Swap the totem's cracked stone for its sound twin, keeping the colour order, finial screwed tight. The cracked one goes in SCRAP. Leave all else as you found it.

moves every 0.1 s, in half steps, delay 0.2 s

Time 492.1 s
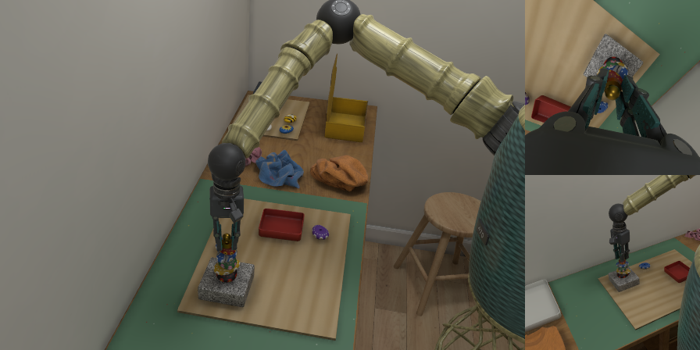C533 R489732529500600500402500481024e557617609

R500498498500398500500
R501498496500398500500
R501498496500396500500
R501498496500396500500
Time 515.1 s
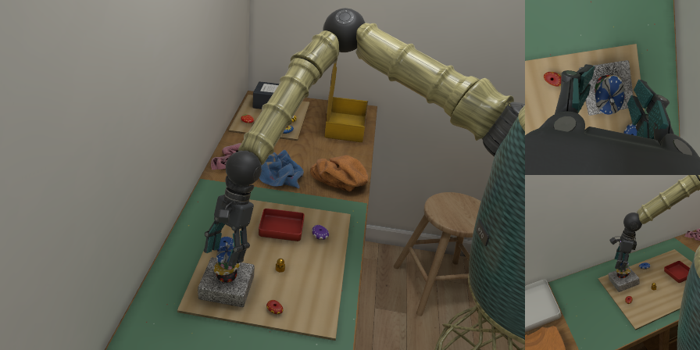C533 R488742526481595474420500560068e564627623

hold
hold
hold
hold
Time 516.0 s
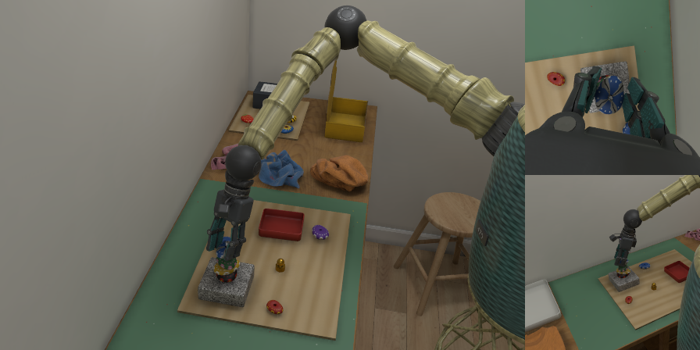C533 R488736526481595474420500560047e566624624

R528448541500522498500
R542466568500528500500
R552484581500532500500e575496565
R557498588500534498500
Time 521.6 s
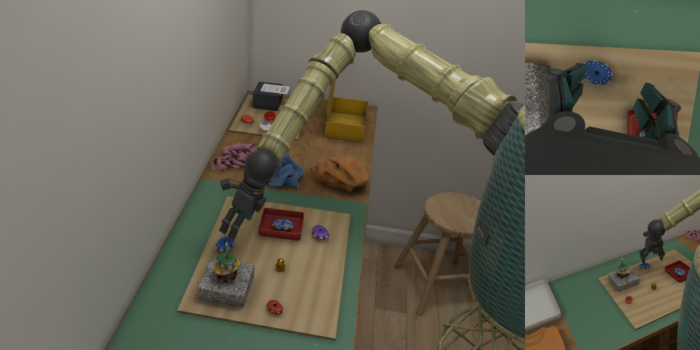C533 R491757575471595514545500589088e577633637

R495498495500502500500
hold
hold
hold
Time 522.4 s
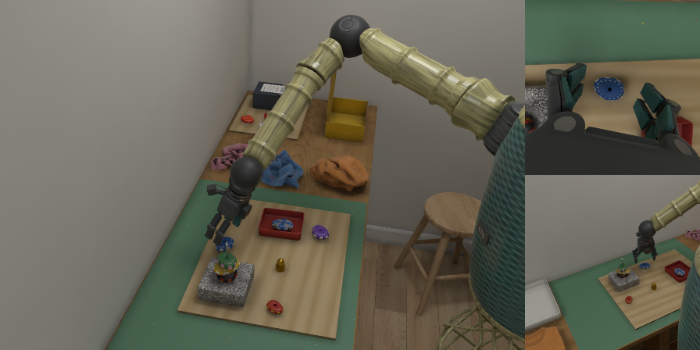C533 R484761571472595516550500587086e570634631

R502524498
hold
hold
hold
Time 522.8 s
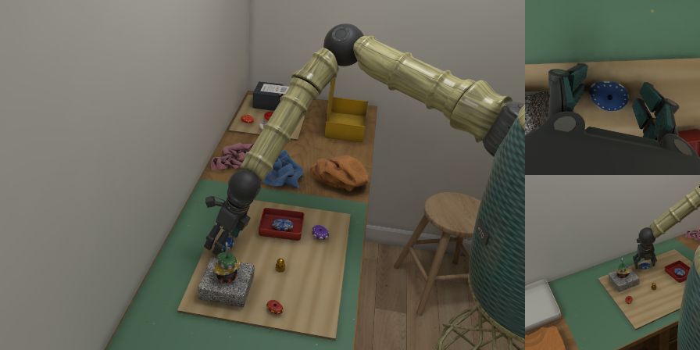C533 R483770572472595516550500587085e566639629

R500500500502500500469
hold
hold
hold
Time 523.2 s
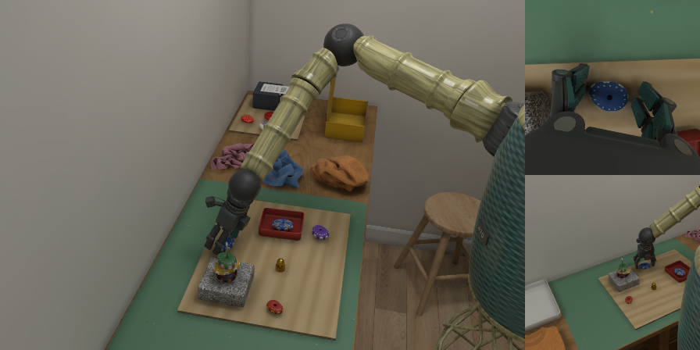C533 R483769572472595516550500587072e566639629

hold
hold
R500462498500498500500
R501424496500496500500e529464521
R504400487498496500500
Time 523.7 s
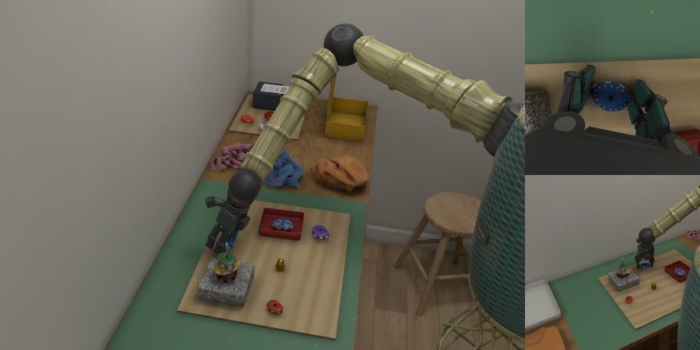C533 R483769572472595516550500587064e566639629

R508398475500496500500
R509402459500494500500
R513410445500494498500
R517420432500494498500
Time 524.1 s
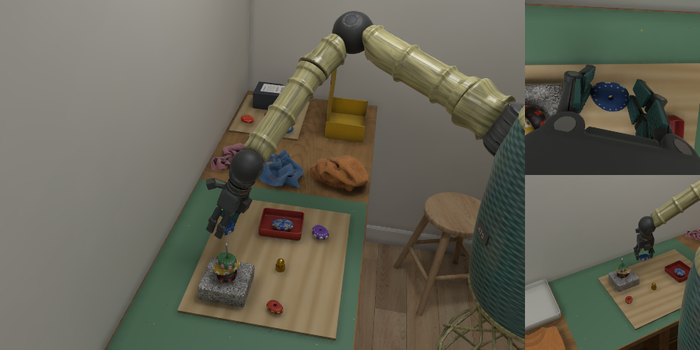C533 R484750569471594515547501588064e572630632

R521434418500494500500
R523450409500494500500
R524464405500494500500e469476456
R524476401500494500500e463482451
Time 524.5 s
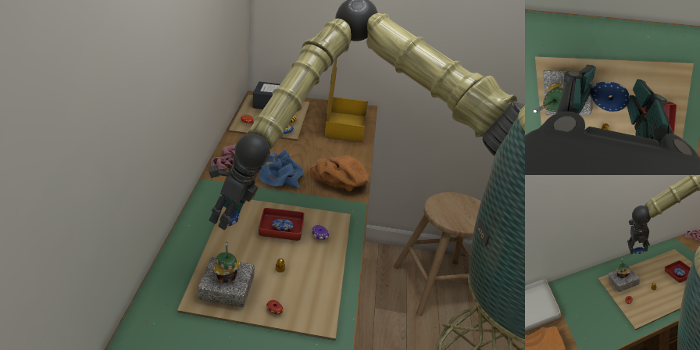C533 R487734558471595514543500590064e572620628

R524486403500494500500e460484445
R521494420e467490454
R516496442500496500500
R509500471
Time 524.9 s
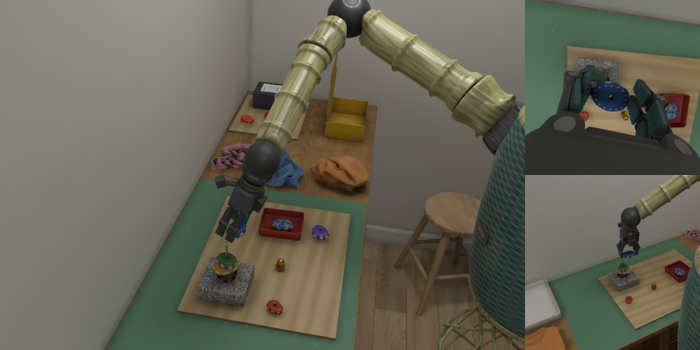C533 R493727534470594513539500592064e564615618

R503500492
hold
hold
hold
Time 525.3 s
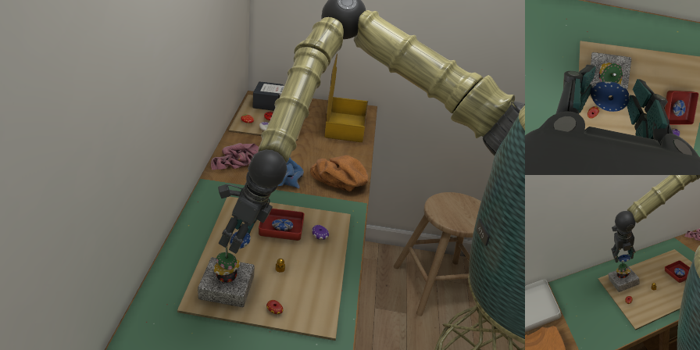C533 R495727526469594512537500593064e561614613

hold
hold
R483498505
R464498510
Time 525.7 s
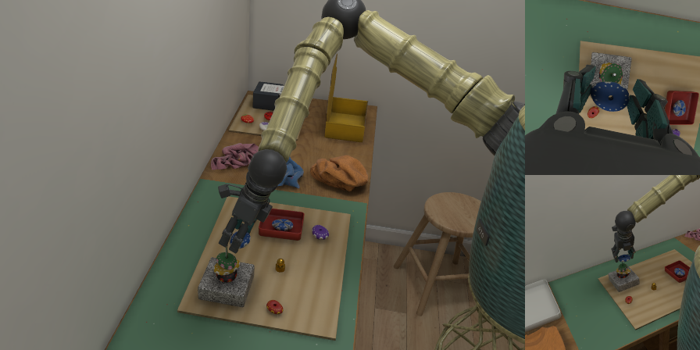C533 R495727526469594512537500593064e561614613

R462500512
R470502509
R483500505500500500500
R491502503
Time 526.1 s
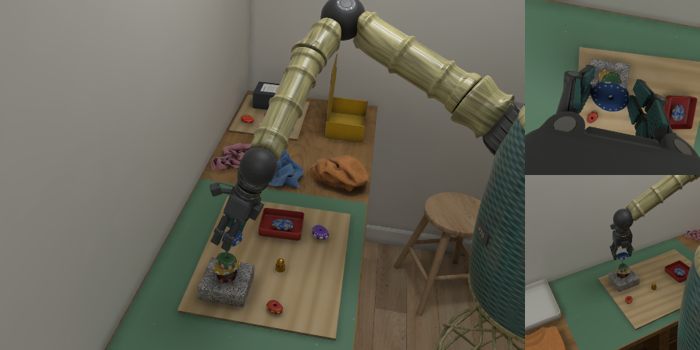C533 R489727528470595512537500593064e560615612

R496506499
R500510500
R502510500
R502508498
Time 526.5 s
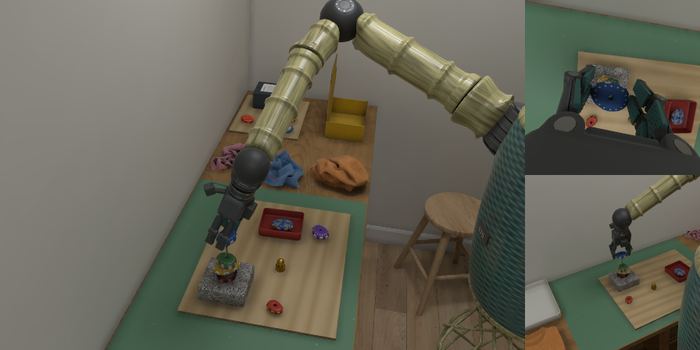C533 R487728529470595512537500593064e560616612

R500508498
R500508498
hold
hold
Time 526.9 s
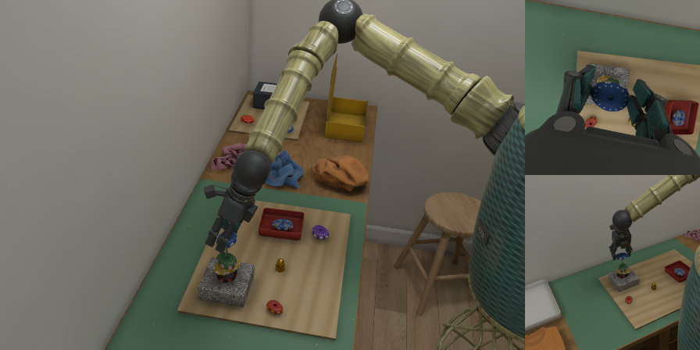C533 R487730529470595512537500593064e559617612

hold
hold
hold
R500504498
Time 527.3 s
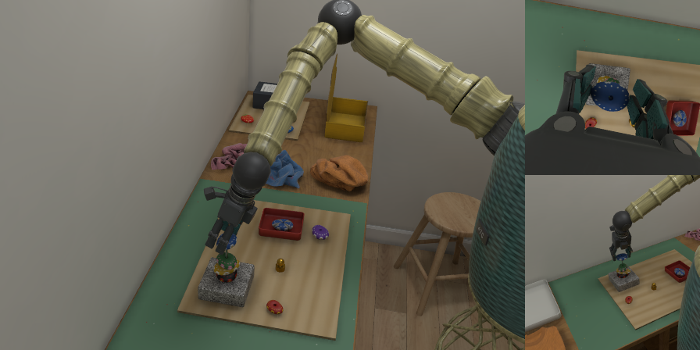C533 R487731529470595512537500593064e559617612

R500512498
R500516498
R500514498
hold
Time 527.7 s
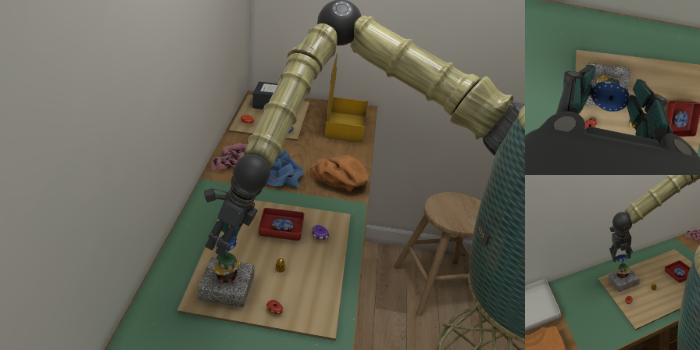C533 R487732529470595512537500593064e558618611

hold
R500504498
R500500498
R498500498
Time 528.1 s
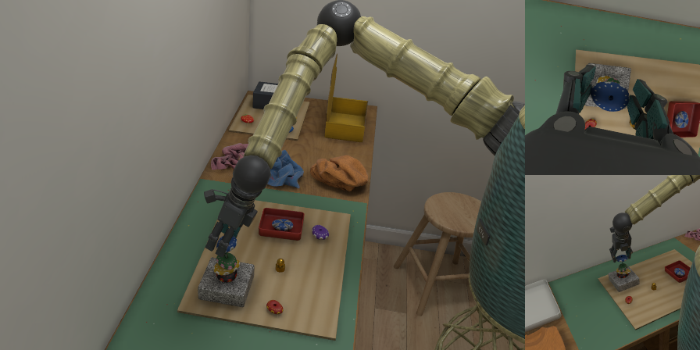C533 R487733529470595512537500593064e558618611

hold
R499500496
hold
R501500494
R503500496
R504500499
R504500501
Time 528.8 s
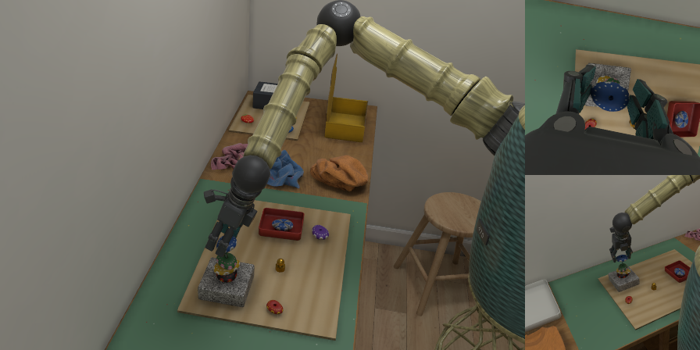C533 R487733529470595512537500593064e558618611

R500500500
hold
R498502500
R498502498
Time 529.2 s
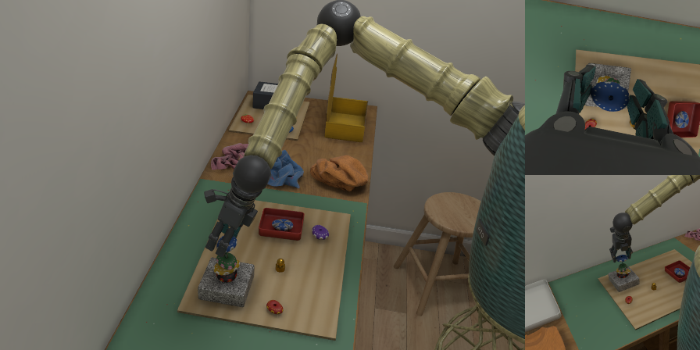C533 R487733529470595512537500593064e558618611

R500504498
R500508498
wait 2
R500504498
R500500498
R498500498
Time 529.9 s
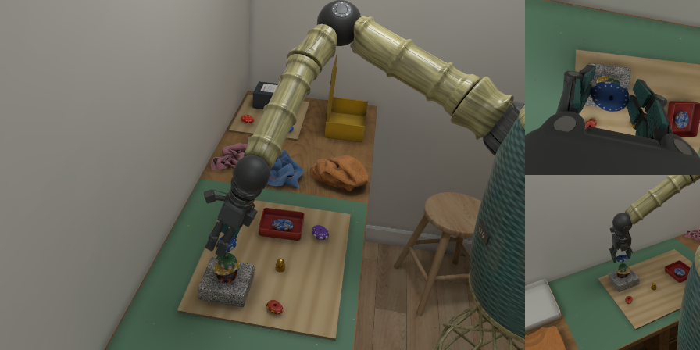C533 R487733529470595512537500593064e558618611

R496500497
R499500496
R501500494
R503500494
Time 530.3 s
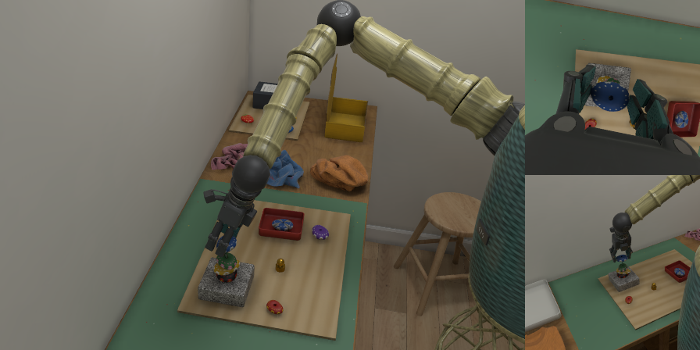C533 R486733529470595512537500593064e558618611

R505500497
R504500499
R504500501
R502500502
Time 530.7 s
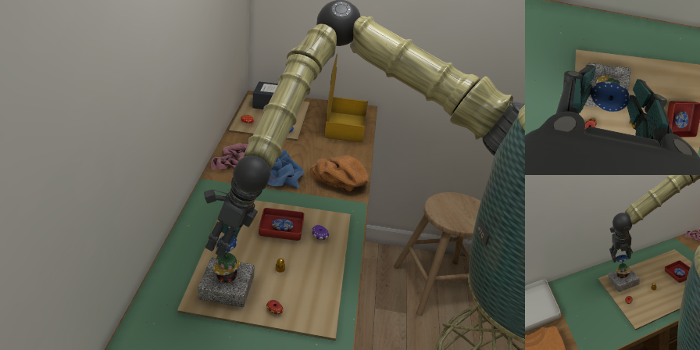C533 R487733529470595512537500593064e558618611

R498500502
R496502499
R499502496
R501502496
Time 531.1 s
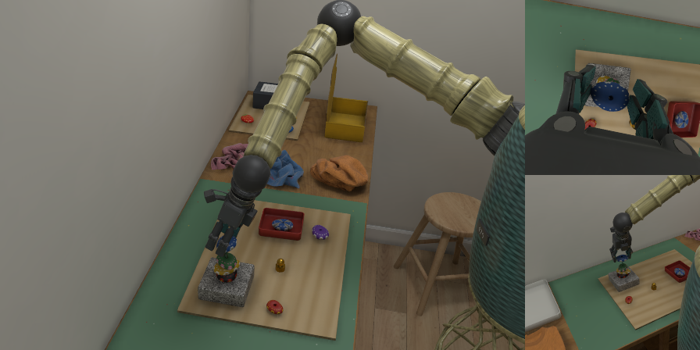C533 R486733529470595512537500593064e558618611

R501504496
hold
hold
hold
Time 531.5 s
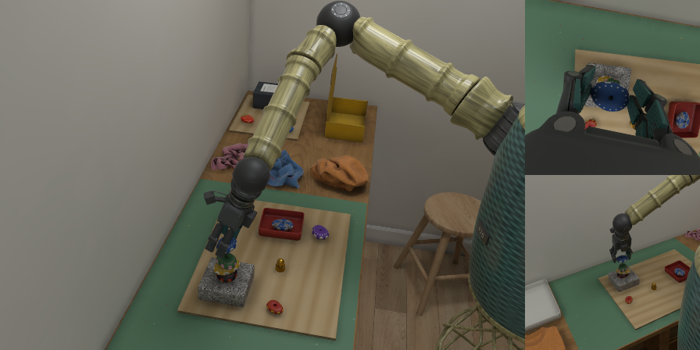C533 R486734529470595512537500593064e558619611

R502514498
R500528498
R500532498
R500526498
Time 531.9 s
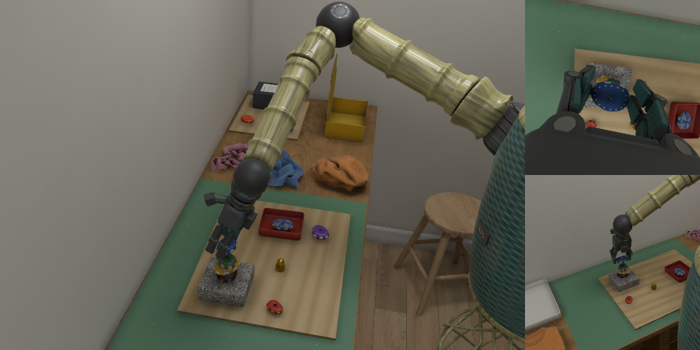C533 R487736529470595512537500593064e557619611

R500518498
R500514498
R500510498
hold
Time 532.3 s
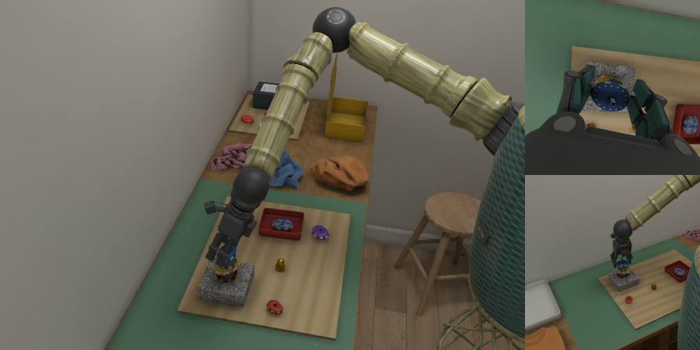C533 R487742529470595512537500593064e556622610

hold
R500502498500500500517
hold
hold
R500498500
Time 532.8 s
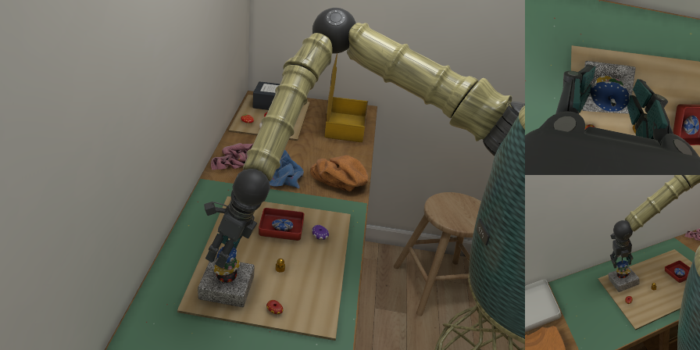C533 R487742529470595512537500593071e555623609

hold
hold
hold
R500464500500500500490
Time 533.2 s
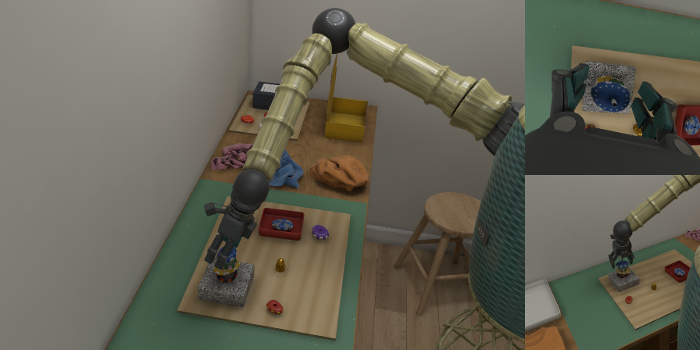C533 R487742529470595512537500593082e555623609

R502428498500498500500
R509410493500490500500e531460521
R520420489500482500500
R538448480500472500500
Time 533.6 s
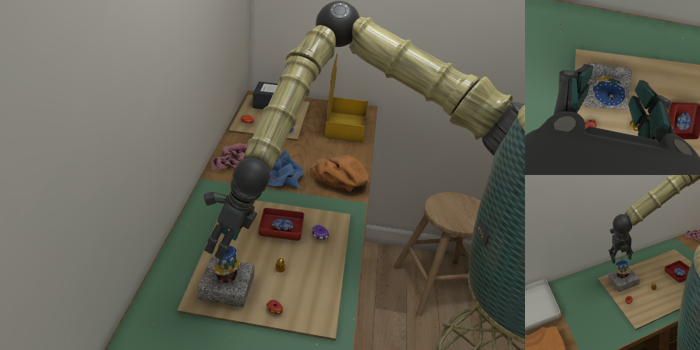C533 R487732529469595511535500594072e558619611

R556480467500466500500
R565500460500464498500
R567510460500462498500
R565522462500462500500
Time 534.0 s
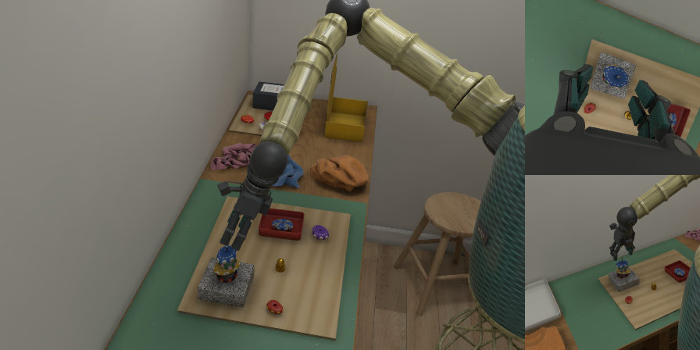C533 R497723523467594504514500599072e564613615

R565532464500462500500
R558542467498464498500
R549550472498464498500
R540560476500462498500
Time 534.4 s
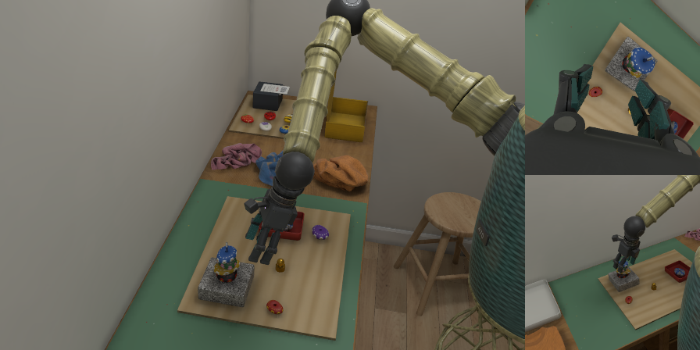C533 R511728515468594495485500599072e564614616

R531568481500462500500e482542499
R523572485500464500500e482546501
R517574493498464500500
R511566496498468500500
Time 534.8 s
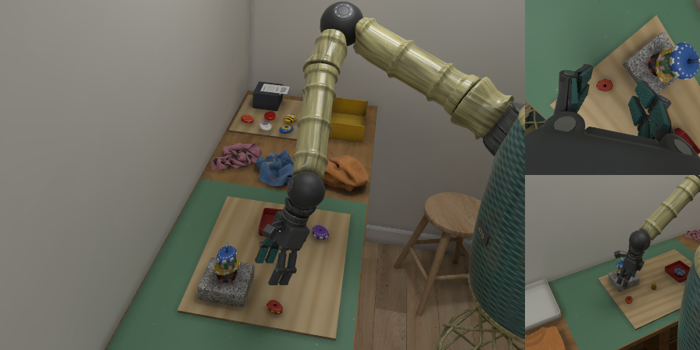C533 R519742510471595487457500590072e561621616

R505552497500474500500
R500528498500486500500
hold
hold
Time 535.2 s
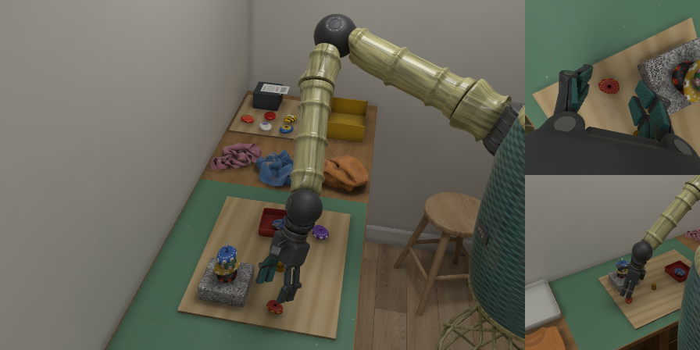C533 R521756509475595480438500579072e557628615

R502498500500500500500
R500500498
hold
hold
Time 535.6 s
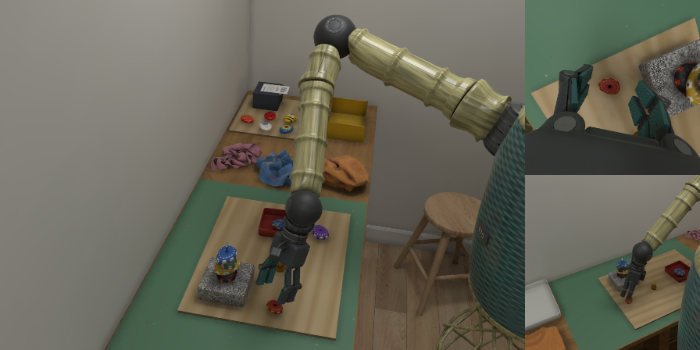C533 R521756509475595480438500578072e557629615

hold
R495530495
R489558490
R489564492
R496548497
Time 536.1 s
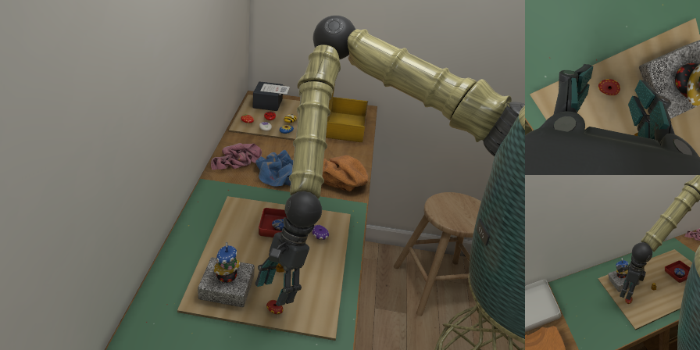C533 R521758509475595480438500578072e556631614

R502526500
hold
hold
hold
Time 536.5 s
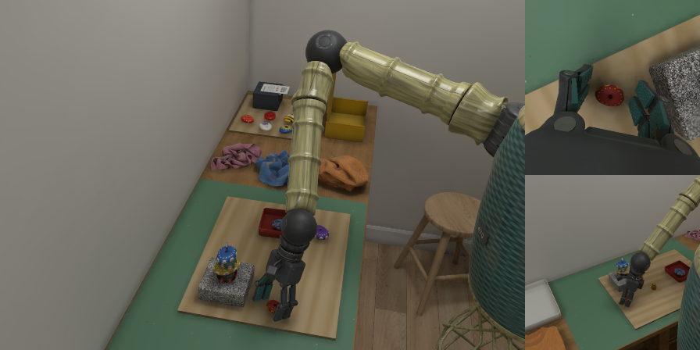C533 R519769508475595480438500578072e552638611

R500498500500500500466
hold
hold
R500500498
